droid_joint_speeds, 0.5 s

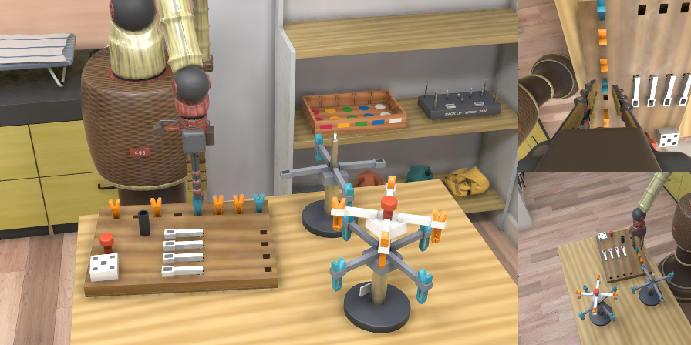R joints -19 18 35 93 0 35 -71, 547 180 109, 0 0 -100, 100 1 0, 30. Torso joints 276. Camera 1973 252 1059, -84 5 -54, 6 100 0

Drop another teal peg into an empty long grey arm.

[0.00, 0.03, 0.02, -0.02, 0.00, -0.03, 0.00, 0.78, 0.000]
